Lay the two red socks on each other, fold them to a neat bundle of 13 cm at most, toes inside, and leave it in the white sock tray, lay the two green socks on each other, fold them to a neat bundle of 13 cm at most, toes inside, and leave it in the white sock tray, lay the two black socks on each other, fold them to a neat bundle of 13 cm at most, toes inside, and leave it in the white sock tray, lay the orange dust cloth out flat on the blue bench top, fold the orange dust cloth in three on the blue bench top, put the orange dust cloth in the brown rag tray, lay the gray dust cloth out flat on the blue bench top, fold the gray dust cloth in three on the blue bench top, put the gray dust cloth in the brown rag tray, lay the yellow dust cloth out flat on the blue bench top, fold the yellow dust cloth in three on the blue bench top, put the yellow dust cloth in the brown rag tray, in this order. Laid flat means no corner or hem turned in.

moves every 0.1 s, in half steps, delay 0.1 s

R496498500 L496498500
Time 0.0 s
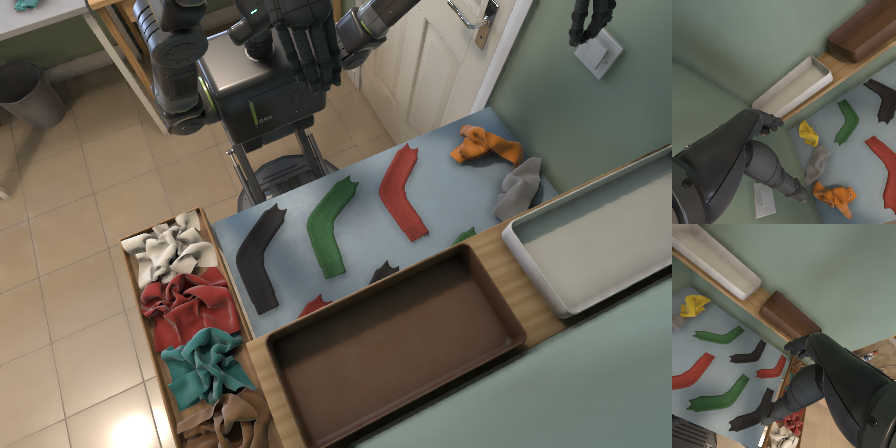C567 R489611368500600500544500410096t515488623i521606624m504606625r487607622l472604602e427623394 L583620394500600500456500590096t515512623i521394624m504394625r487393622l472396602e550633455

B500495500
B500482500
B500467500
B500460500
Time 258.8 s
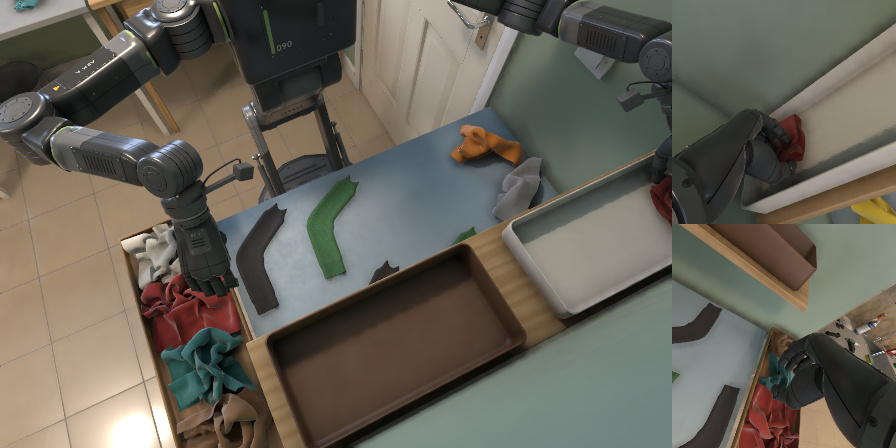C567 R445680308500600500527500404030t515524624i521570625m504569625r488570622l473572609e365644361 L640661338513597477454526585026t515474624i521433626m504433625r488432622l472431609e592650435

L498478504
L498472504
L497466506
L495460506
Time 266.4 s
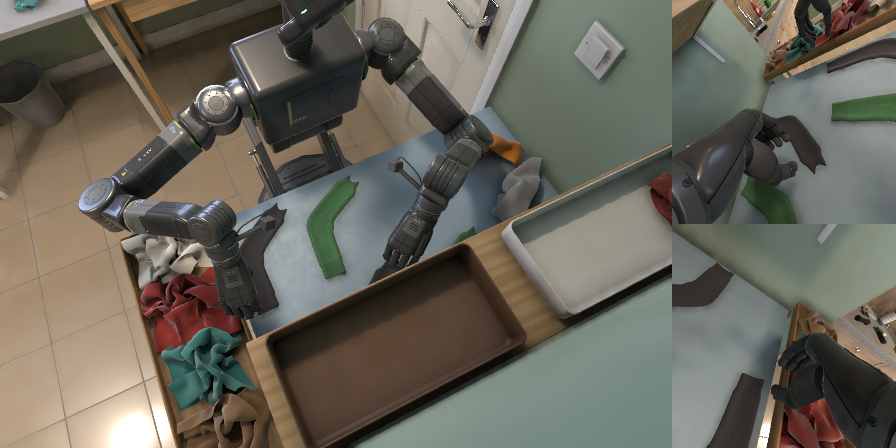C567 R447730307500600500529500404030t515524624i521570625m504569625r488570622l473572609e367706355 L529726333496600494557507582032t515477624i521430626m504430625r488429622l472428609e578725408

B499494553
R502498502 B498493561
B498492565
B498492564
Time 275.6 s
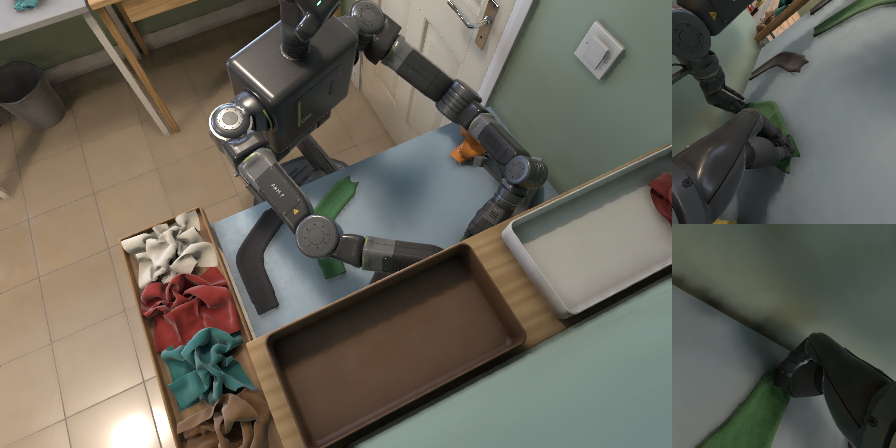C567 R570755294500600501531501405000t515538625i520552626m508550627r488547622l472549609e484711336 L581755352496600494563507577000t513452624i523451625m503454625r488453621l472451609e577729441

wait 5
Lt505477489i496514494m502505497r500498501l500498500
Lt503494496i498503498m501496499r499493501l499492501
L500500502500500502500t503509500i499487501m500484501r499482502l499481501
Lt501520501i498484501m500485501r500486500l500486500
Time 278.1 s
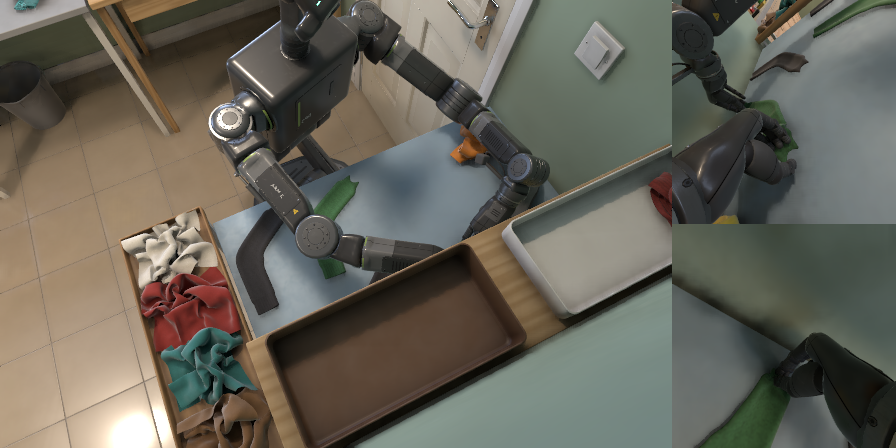C567 R570755294500600501531501405000t515538625i520552626m508550627r488547622l472549609e484711336 L582755354495600493563508577024t515473624i521434626m504434625r488433622l473431609e577730443

L514502520t500503501
L514502520
L512502517
L509502513
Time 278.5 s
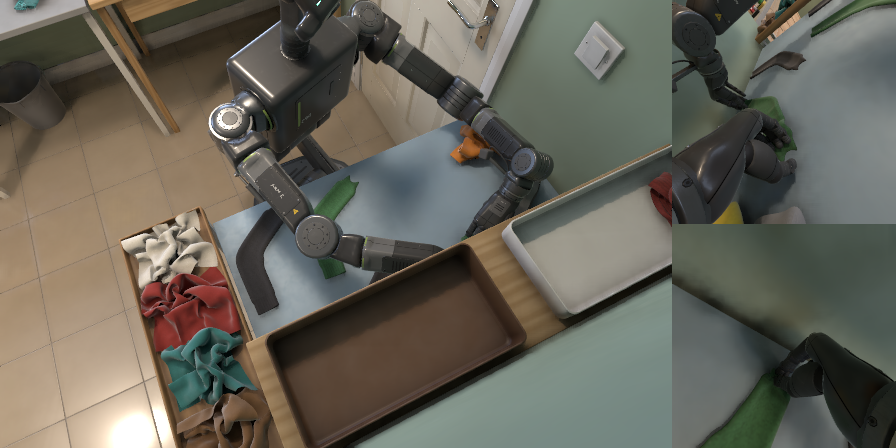C567 R570755294500600501531501405000t515538625i520552626m508550627r488547622l472549609e484711336 L586755358495600493563509577024t515472625i521434626m504434625r488433622l473431609e579730446

L505502511
L503502508
hold
hold
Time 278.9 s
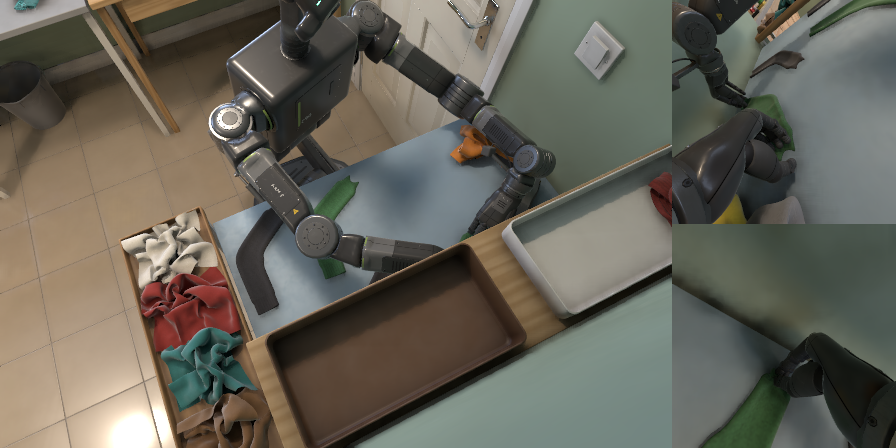C567 R570755294500600501531501405000t515538625i520552626m508550627r488547622l472549609e484711336 L587755359495600493563508577023t515472625i521434626m504434625r488433622l473431609e579730447

hold
L498494500500492500500t500510500i500495499m500495500r500495500l500495500
L496488498502484498500t500512500i500494500m500494500r500494500l500494500
L494480495504474498500t500510500i500495500
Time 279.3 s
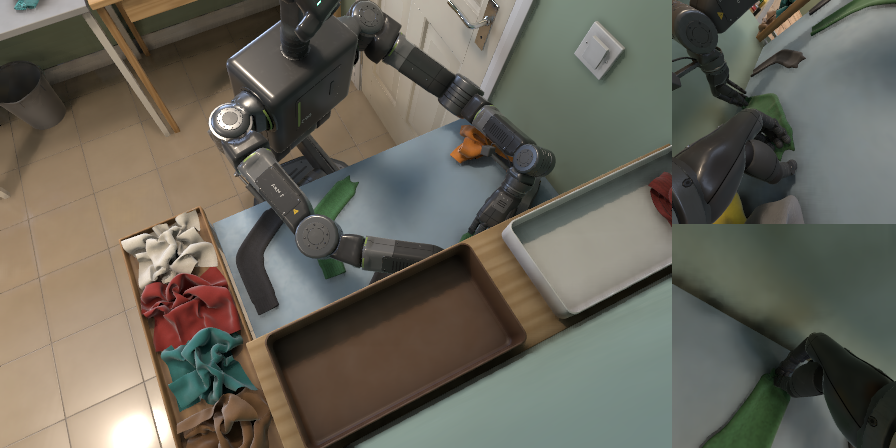C567 R570755294500600501531501405000t515538625i520552626m508550627r488547622l472549609e484711336 L587755359495600493561508579031t515477625i521431625m504431625r488430622l473429609e579730447

L493476493504466498500t500501500
L495480493502462498500t500497500
L494488495502462498500t500496500
L494494495502462498500e504506517
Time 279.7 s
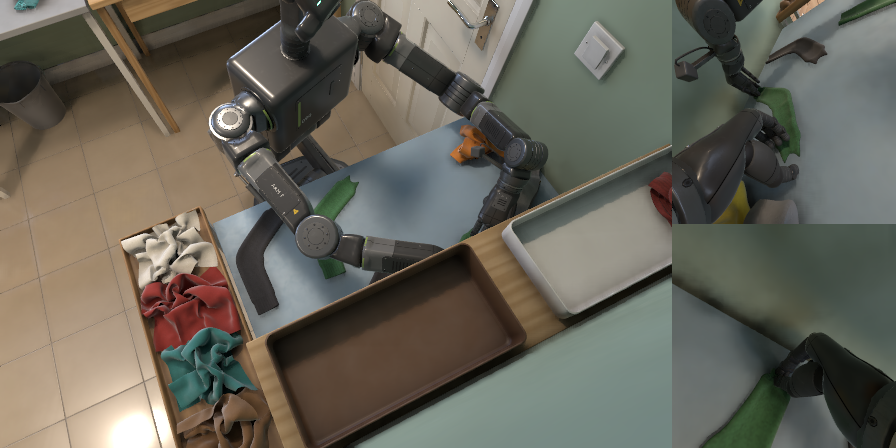C567 R570755294500600501531501405000t515538625i520552626m508550627r488547622l472549609e484711336 L586751358498600495541505591038t515481625i521428626m504428625r488427622l473425609e580731449

L492496495500462500500
L492496495500462500500t500499500
L494494495500462500500
L494494495502462500500
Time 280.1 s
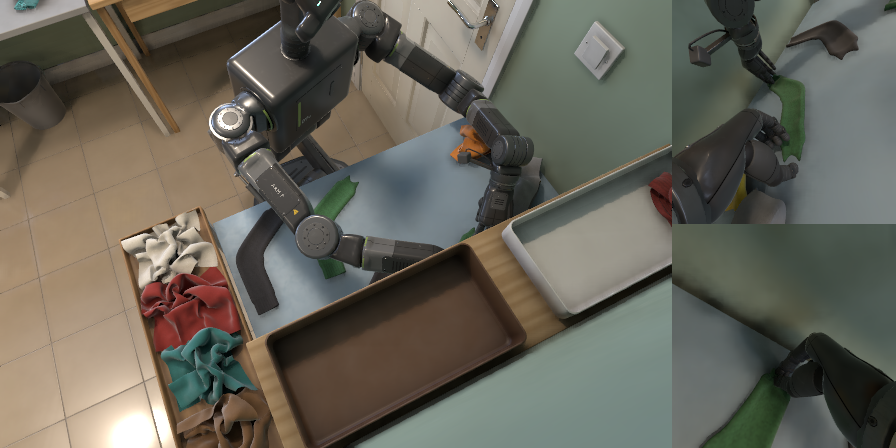C567 R570755294500600501531501405000t515538625i520552626m508550627r488547622l472549609e484711336 L585750357499600496513505599036t515479625i521428626m504428625r488427622l473425609e580733453

L494496495502462500500
L492496495502462500500
L492496495500460500500
L494496497500460500500
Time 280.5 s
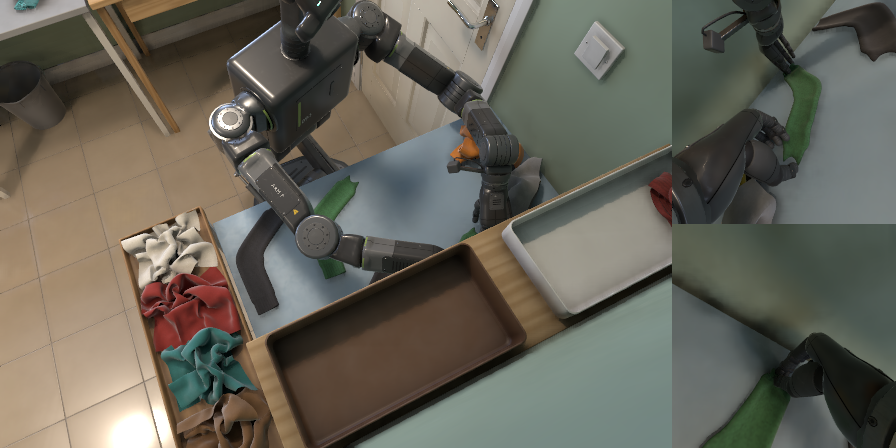C567 R570755294500600501531501405000t515538625i520552626m508550627r488547622l472549609e484711336 L584750356500600496490504599036t515479625i521428626m504428625r488427622l473425609e580734453

L494498497500462500500
L494496497500462500500
L494496497502462500500
L494496497502462498500
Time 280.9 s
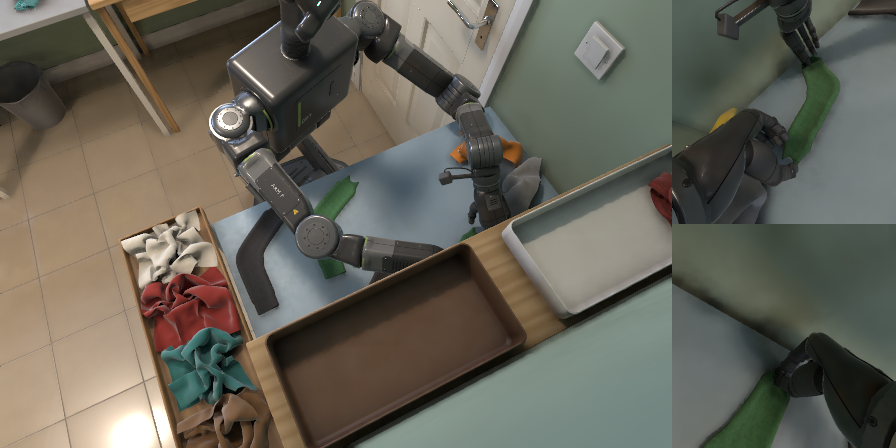C567 R570755294500600501531501405000t515538625i520552626m508550627r488547622l472549609e484711336 L584750355501600497460503592036t515479625i521428626m504428625r488427622l473425609e578735450

L494496495500462498500
L494496497500462500500
L494498497500462500500
L494498497500464500500
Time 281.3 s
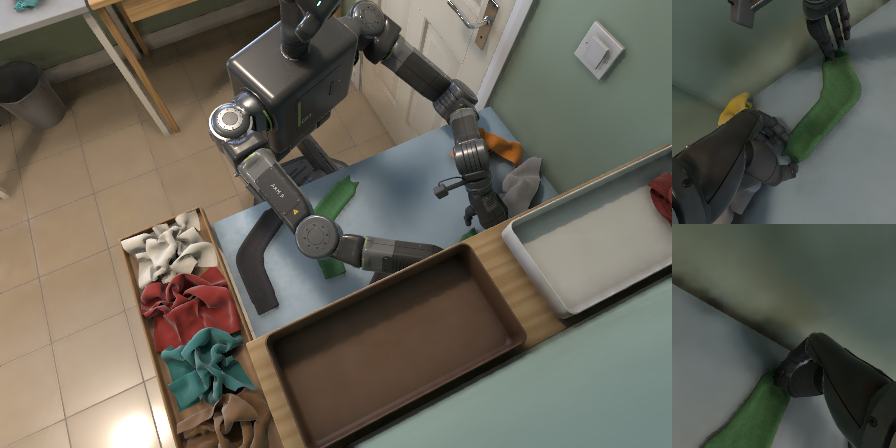C567 R570755294500600501531501405000t515538625i520552626m508550627r488547622l472549609e484711336 L583750354501600497438503578036t515479625i521428626m504428625r488427622l473425609e576736446

L494498497500468500500e490494477
L496498500502474500500
L498498502502480500500
L498498502
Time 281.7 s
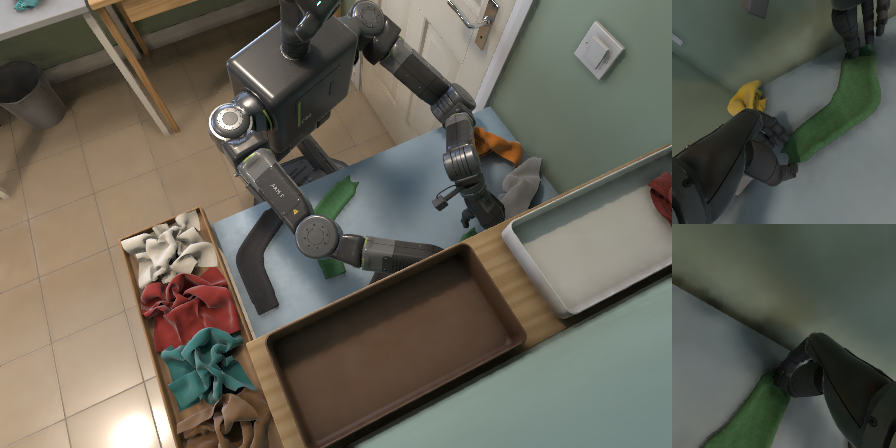C567 R570755294500600501531501405000t515538625i520552626m508550627r488547622l472549609e484711336 L582750354502600498425503566036t515479625i521428626m504428625r488427622l473425609e574735443

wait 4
L500498500
hold
hold
hold
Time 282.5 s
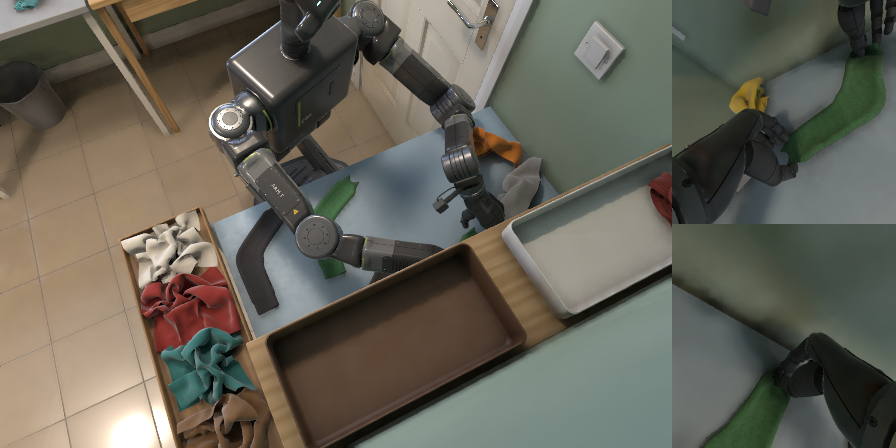C567 R570755294500600501531501405000t515538625i520552626m508550627r488547622l472549609e484711336 L582750354502600498423502564036t515479625i521428626m504428625r488427622l473425609e574735442

L498506496498498498500
L497512492498496498500
L495518489500494498500
L497520492500494500500
L499520494
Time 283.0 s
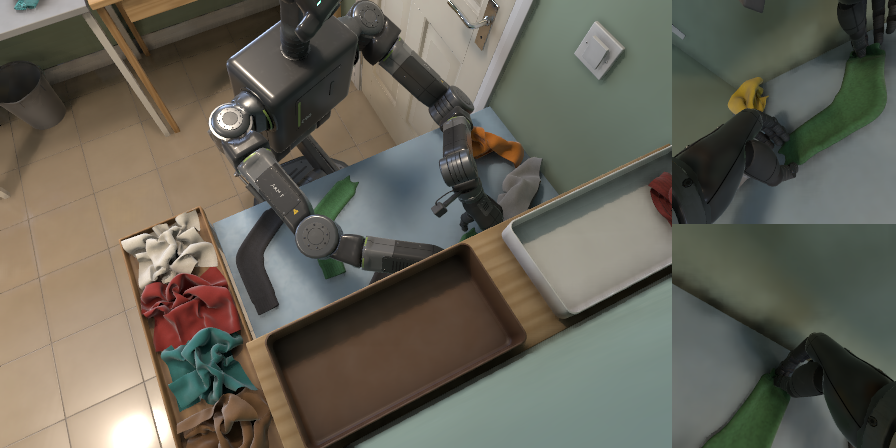C567 R570755294500600501531501405000t515538625i520552626m508550627r488547622l472549609e484711336 L582752352503600498422503562036t515479625i521428626m504428625r488427622l473425609e573736441

L498516498
L498508500
L498504502
hold
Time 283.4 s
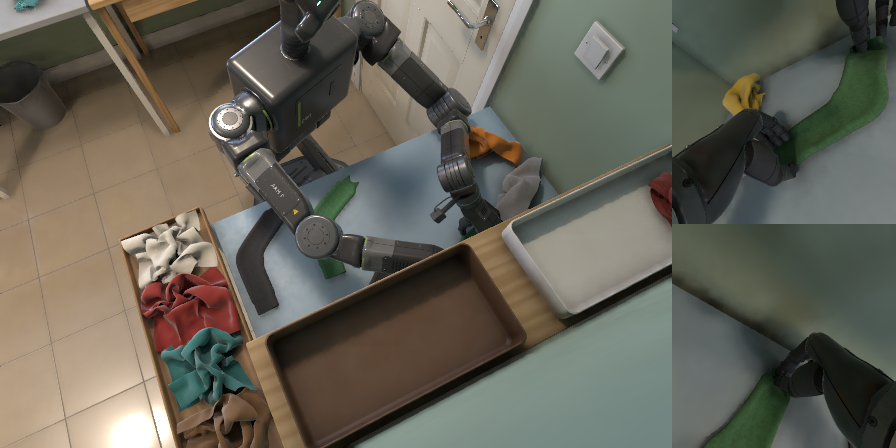C567 R570755294500600501531501405000t515538625i520552626m508550627r488547622l472549609e484711336 L582755351502600498421503561036t515479625i521428626m504428625r488427622l473425609e572737441

hold
Lt500494500i500506500m500505500r500505500l500504500
hold
L500502500i500506500m500505500r500505500l500505500
L500502500t500493500i500506500m500505500r500505500l500505500
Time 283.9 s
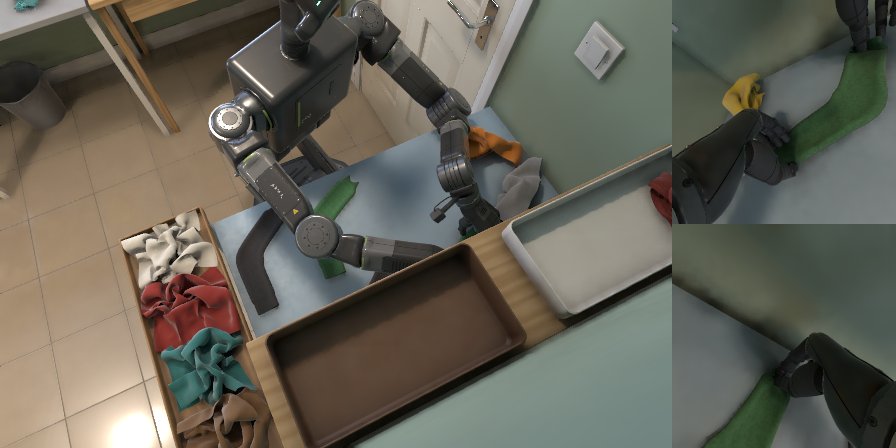C567 R570755294500600501531501405000t515538625i520552626m508550627r488547622l472549609e484711336 L582755352502600498421503561029t515476625i521432626m504431625r488431622l473428609e572738441

Li500506500m500505500r500505500l500505500
Lt500493499i500506500m500505500r500505500l500505500
Lt500492499i500506500m500505500r500506500l500505500
Li500506500m500505500r500505500l500505500
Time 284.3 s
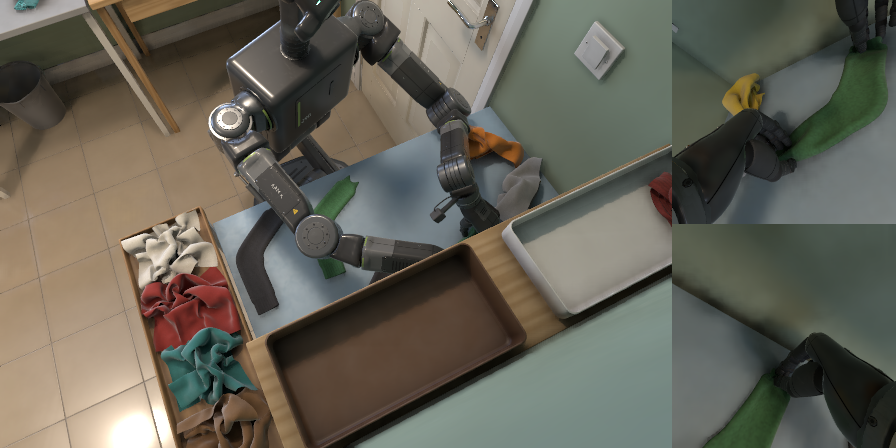C567 R570755294500600501531501405000t515538625i520552626m508550627r488547622l472549609e484711336 L582755351502600498421503561019t515472625i521439626m504437625r488436622l472434609e572737440

Lt500495500i500507500m500505500r500506500l500505500
Lt500496500i500507499m500505500r500506500l500505500
Lt500496500i500507499m500505500r500506500l500505500
Lt500495500i500507499m500505500r500506500l500506500
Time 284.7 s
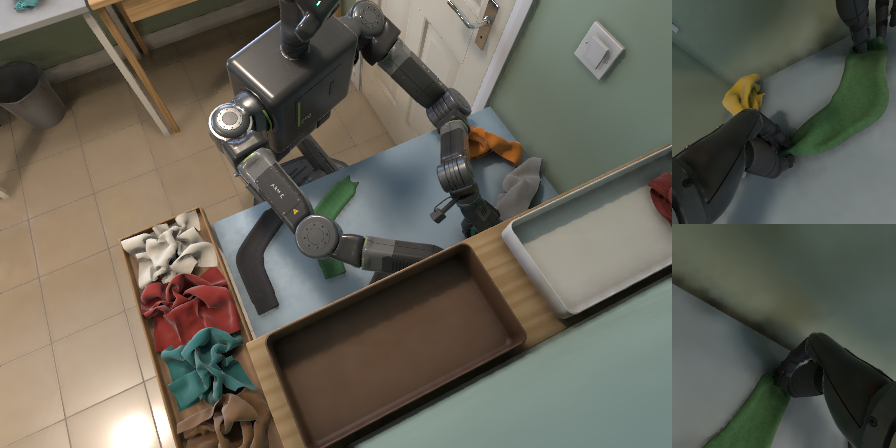C567 R570755294500600501531501405000t515538625i520552626m508550627r488547622l472549609e484711336 L582755351503600497421504561004t515464625i521447626m504444625r488444622l472441609e572738441

Lt500495500m500505500r500506500l500506500
Lt500493500m500505500r500506500l500506500
Lt500498499i499503499m500506500l500506500
Lt500496499i499504499m500504500
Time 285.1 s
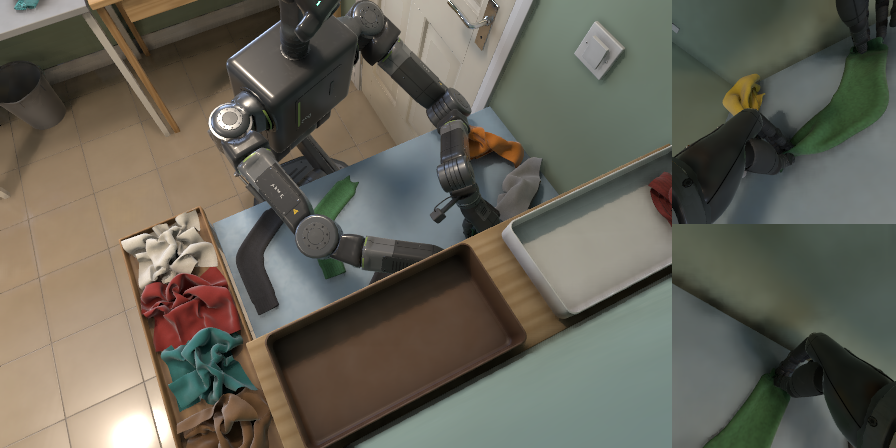C567 R570755294500600501531501405000t515538625i520552626m508550627r488547622l472549609e484711336 L582755351503600497421504561000t515463626i522449626m504448626r488451622l472448610e572737440

Lt501483494i498510496m500504497
Lt503471489i498515494m500505496
Lt504464484i498520491m501508495
hold
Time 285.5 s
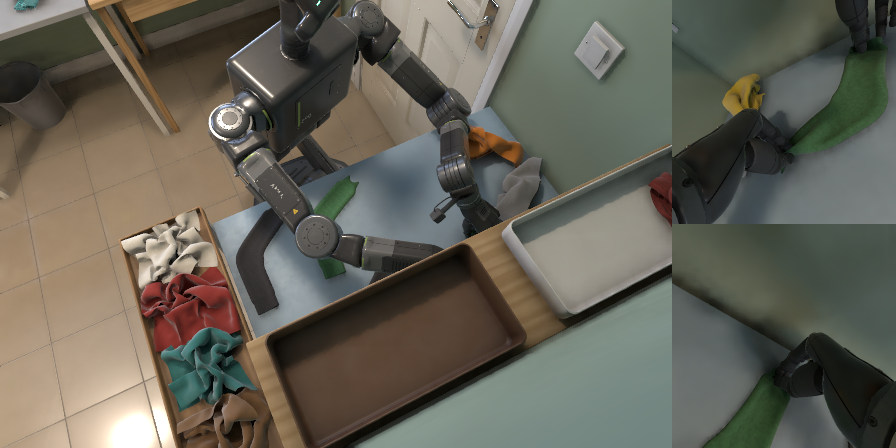C567 R570755294500600501531501405000t515538625i520552626m508550627r488547622l472549609e484711336 L582755351503600497421504561000t514463625i519448626m504449625r488453622l472451609e572738440

hold
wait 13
R496494502 L498492502
R494484501 L496482502
R490470503 L492470501
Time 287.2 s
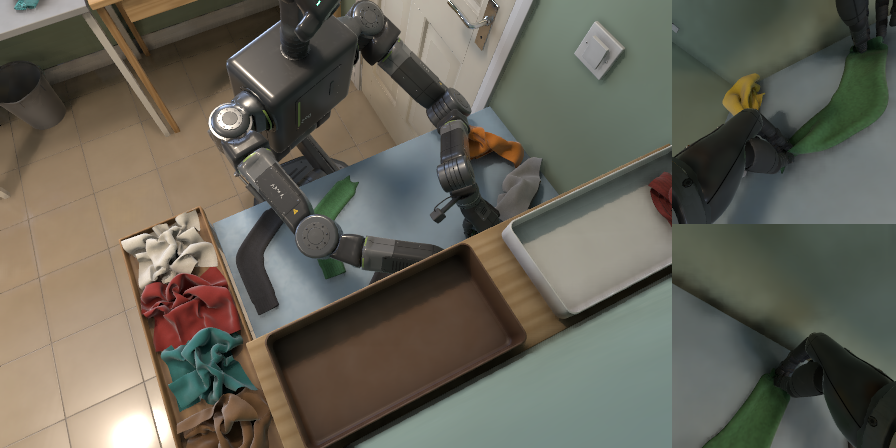C567 R570755294500600501531501405000t515538625i520552626m508550627r488547622l472549609e484711336 L582755352502600498421503561000t515462625i520448626m505449626r488453622l472451609e572737440

R485460504 L485460504
R479458508 L479458508
R475462511 L475462511e513474495
R466464520 L466466520e520470504
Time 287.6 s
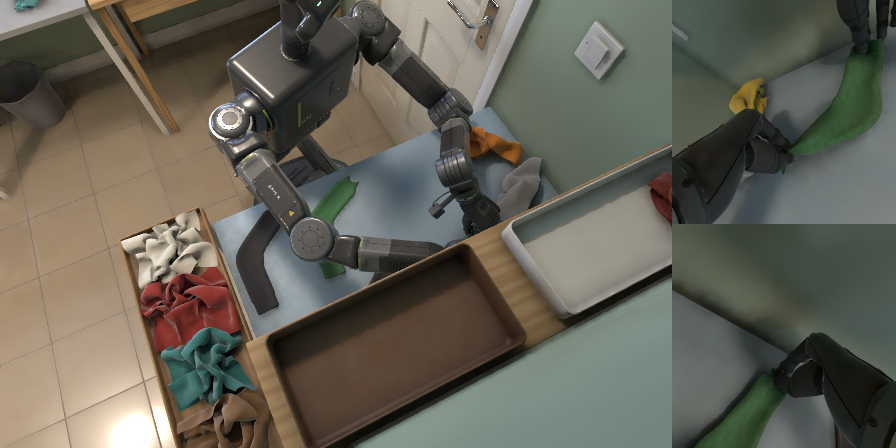C567 R567748295500600501531501405000t515538625i520552626m508550627r488547622l472549609e480708332 L579748352502600497421504561000t515462625i520448626m505449626r488453622l472451609e573734439

R454466531 L456466532e515480506
R445466540 L446466538
R443468542 L445466542
R445464542e460502480 L447464543e504492500
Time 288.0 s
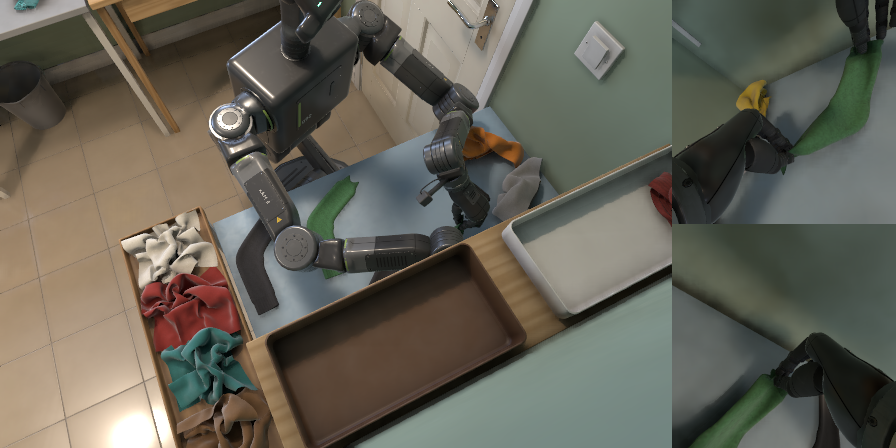C567 R558741301500600501531501405000t515538625i520552626m508550627r488547622l472549609e470708326 L570741358503600497421504561000t515462625i520448626m505449626r488453622l472451609e575731439

R449464541e467500484 L451464541e514472501
R456460539e473496487 L456462539e522452502
R460458536e475480487 L460458536e530432505
R467454531e479464490 L467454531e530420505
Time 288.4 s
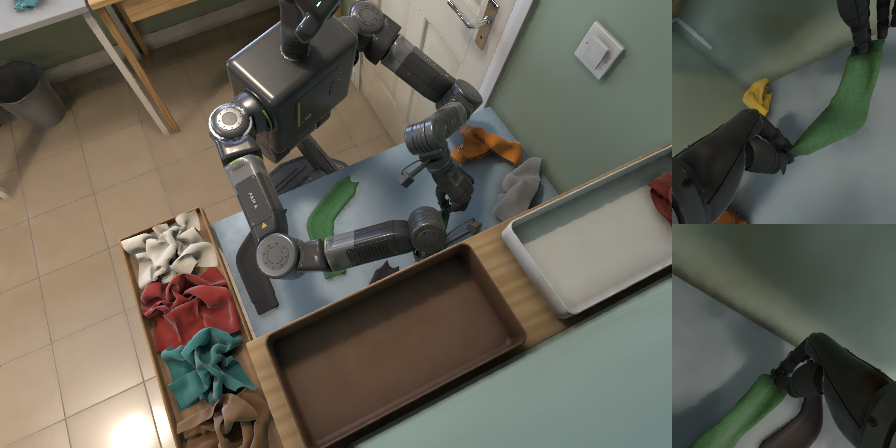C567 R549735307500600501531501405000t515538625i520552626m508550627r488547622l472549609e465708323 L562735365503600497421504561000t515462625i520448626m505449626r488453622l472451609e577727440

R475454525e487462493 L475452525e525422507
R484460518e494470495 L484458518e518438504
R491468513e498476498 L491468513e510454503
R495480506 L495482508e504476500
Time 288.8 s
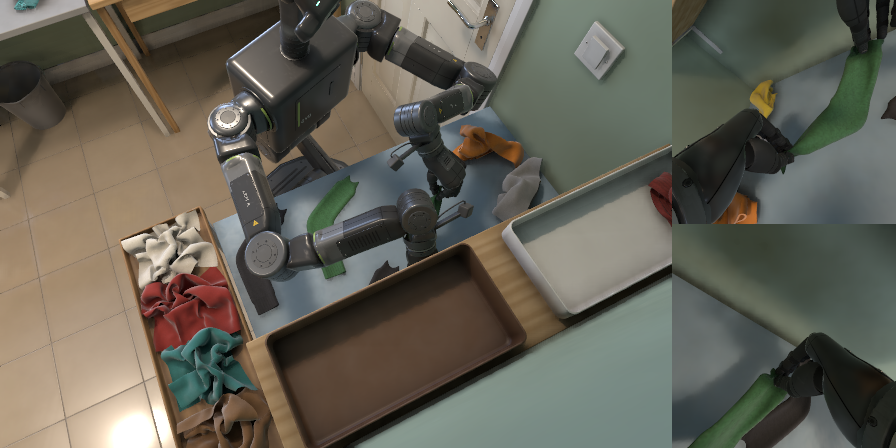C567 R544726313500600501531501405000t515538625i520552626m508550627r488547622l472549609e461700322 L556726370503600497421504561000t515462625i520448626m505449626r488453622l472451609e582710441

R498490504
hold
hold
hold
hold
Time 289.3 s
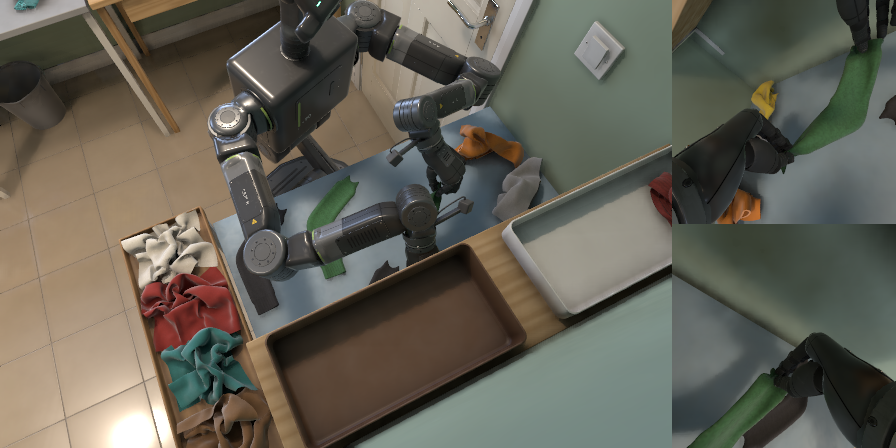C567 R543725313500600502531502405000t515538625i520552626m508550627r488547622l472549609e461699322 L556725371503600498421503561000t515462625i520448626m505449626r488453622l472451609e583709441

hold
B493498498
B481494493
B468489488
B457486483
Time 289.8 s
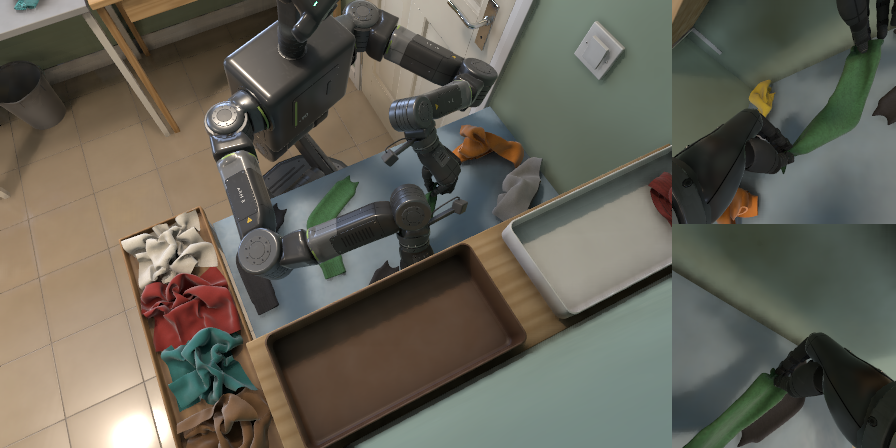C567 R535725315499600502529502404000t515538625i520552626m508550627r488547622l472549609e451699325 L548725372502600498422503562000t515462625i520448626m505449626r488453622l472451609e575709442

B448484480
B443483478
B443482479
B445483479
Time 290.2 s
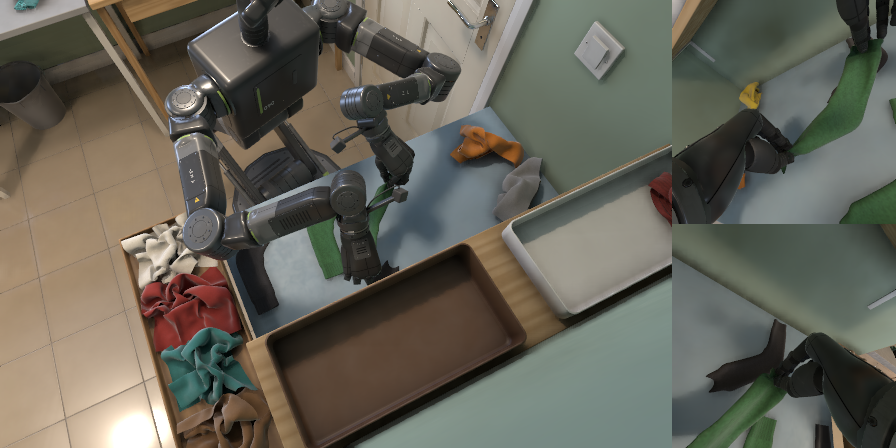C567 R502724322500600501523501403000t515538625i520552626m508550627r488547622l472549609e421699337 L519724379502600497426504567000t515462625i520448626m505449626r488453622l472451609e552709446

B452485481
B460487484
B471490489
B485495495
